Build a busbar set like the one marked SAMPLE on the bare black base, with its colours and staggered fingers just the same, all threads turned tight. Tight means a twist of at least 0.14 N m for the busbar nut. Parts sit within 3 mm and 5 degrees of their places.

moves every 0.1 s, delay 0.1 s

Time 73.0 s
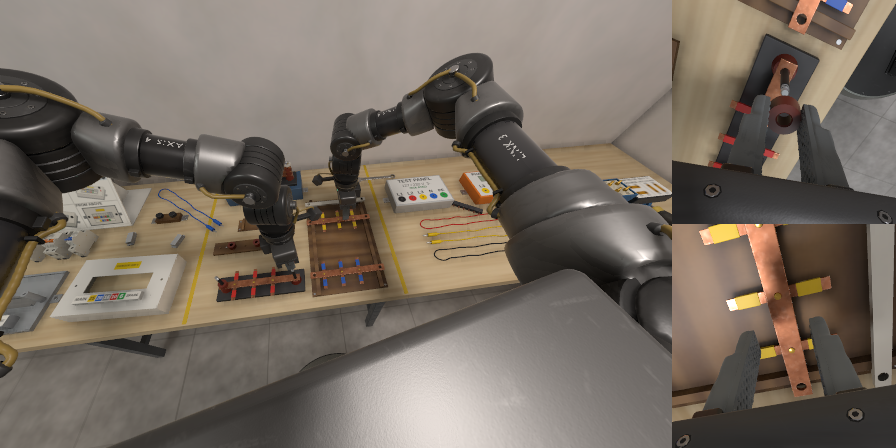C553 R505652374500600500487500599039e551548352 L468633317500600500532500405022e414538307

hold
hold
L500505500
L499510500
L499516499
L499519500
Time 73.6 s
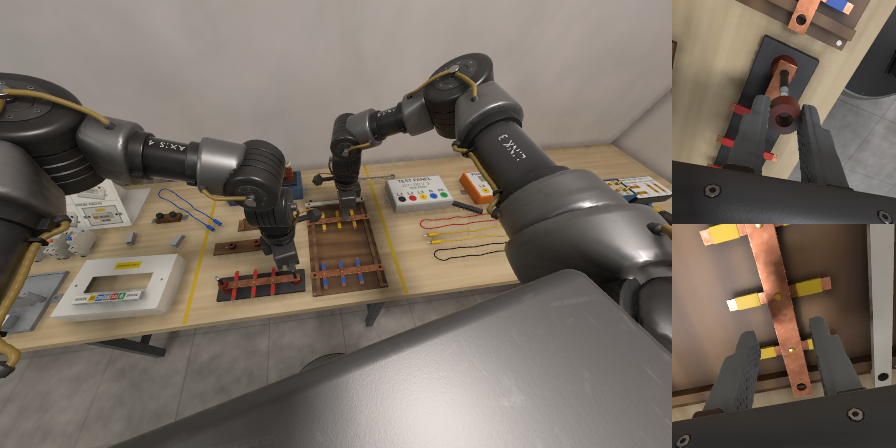C553 R505652374500600500487500599039e551548352 L468635318500600500532500405022e414540308

L500519499
L500517500
L500519500
L500524500
L500526500
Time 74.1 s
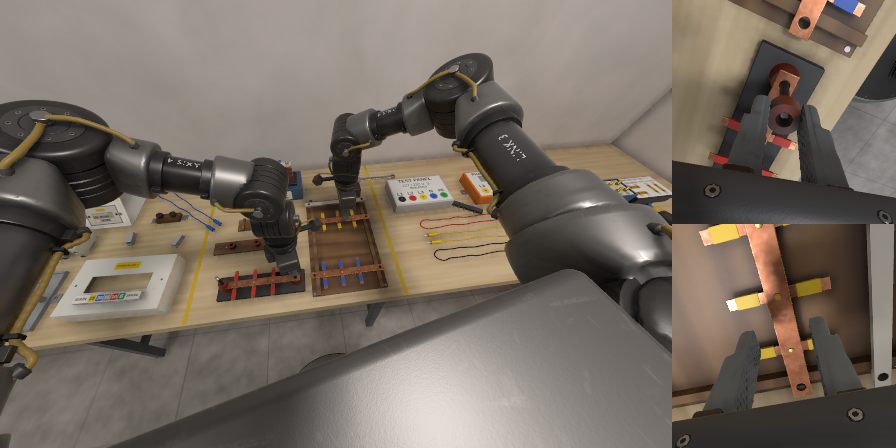C553 R505652374500600500487500599039e551548352 L468644317500600500532500405022e415547309

L500526500
L499520500
L500512500
L500506499
hold
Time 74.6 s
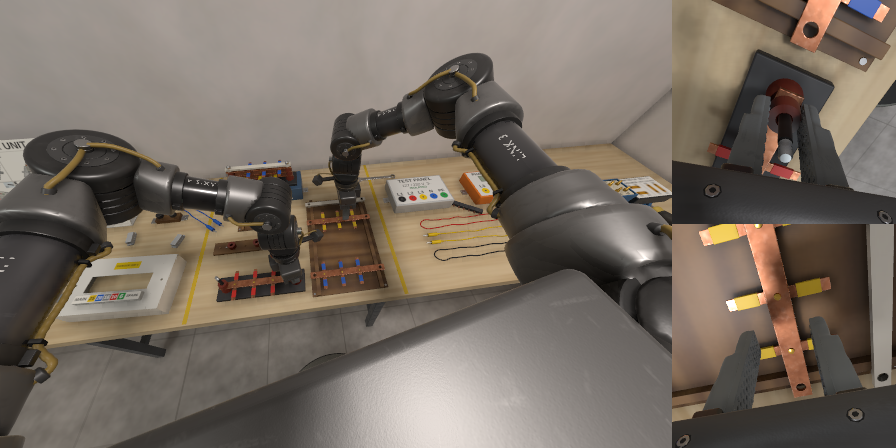C553 R505652374500600500487500599039e552548352 L468655317500600500532500405022e416556309

L500500500
hold
hold
R499505500 L500500500500500500519
R499512500
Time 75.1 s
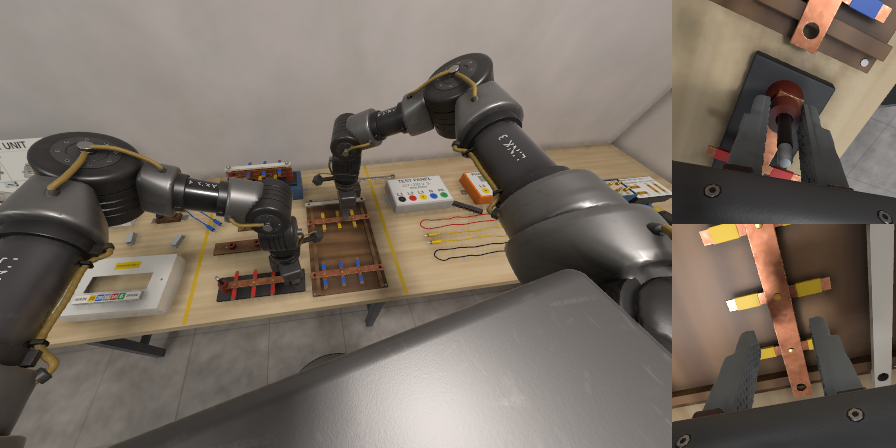C553 R505652374500600500487500599039e551548352 L468656317500600500532500405022e416556309

R499519500
R500523500 L500499500e501496500
R500519500 L500492500e501489501
R500514499500500500462 L500483500e499484500
L499471500
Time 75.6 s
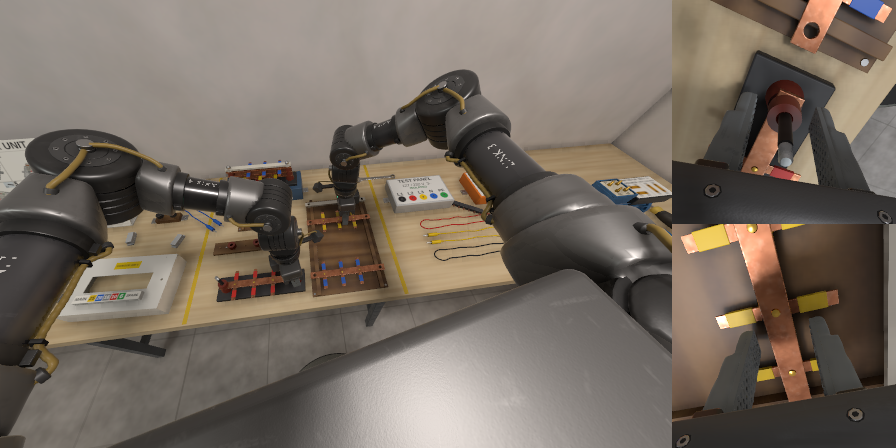C553 R505661374500600500487500599039e550555352 L468655317500600500532500405041e416555309

L497465500
L489468505
L480479510
L467491517
L456499523
